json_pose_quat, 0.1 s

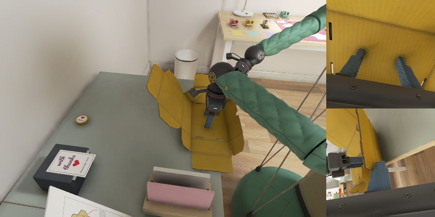R 467 -202 809, 64 58 -51, 1 -67 -74, 0. L 533 -17 765, 7 0 -100, 1 -100 0, 64. Base. Camera 637 595 1328, 10 -75 -65, -99 -14 2
{"right": {"position": [0.467, -0.202, 0.809], "rotation": [0.384, -0.859, 0.134, -0.311], "gripper": 0.000}, "left": {"position": [0.533, -0.017, 0.765], "rotation": [0.000, -0.999, -0.004, -0.034], "gripper": 0.064}, "base": [0.000, 0.000, 0.000]}

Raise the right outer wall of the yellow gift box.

{"right": {"position": [0.469, -0.189, 0.818], "rotation": [0.364, -0.885, 0.106, -0.271]}, "left": {"position": [0.531, -0.016, 0.758], "rotation": [0.000, -0.999, -0.001, -0.034]}}
